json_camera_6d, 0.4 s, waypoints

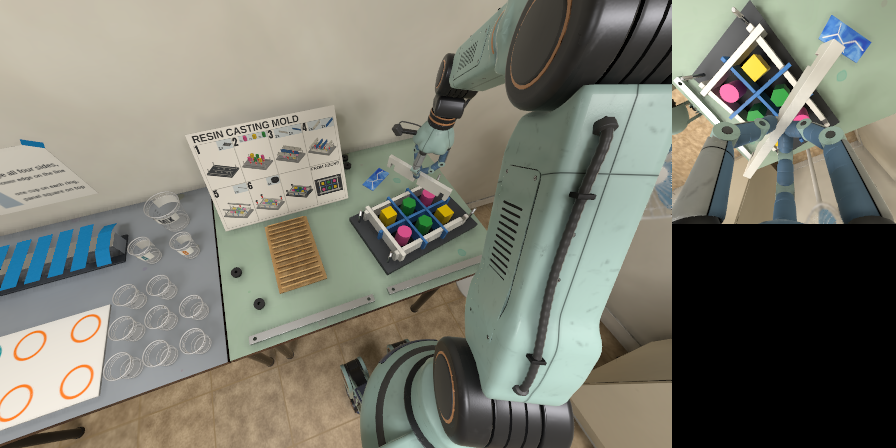R 232 -146 713, -4 57 82, 66 -60 44, 6, tips 0 -17 146, 5 6 144, -6 6 143. Base. Camera 1515, 0 -54 -84
{"arm": {"position": [0.232, -0.146, 0.713], "rotation": [-0.747, -0.562, 0.354, 0.664, -0.603, 0.442], "gripper": 0.006, "thumb": [0.000, -0.017, 0.146], "index": [0.005, 0.006, 0.144], "middle": [-0.006, 0.006, 0.143]}, "base": [0.000, 0.000, 0.000]}

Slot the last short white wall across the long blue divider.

{"arm": {"position": [0.329, -0.130, 0.763], "rotation": [-0.550, -0.700, 0.455, 0.834, -0.437, 0.337], "gripper": 0.002, "thumb": [0.000, 0.002, 0.136], "index": [-0.011, -0.006, 0.130], "middle": [0.010, -0.006, 0.131]}, "base": [0.000, 0.000, 0.000]}
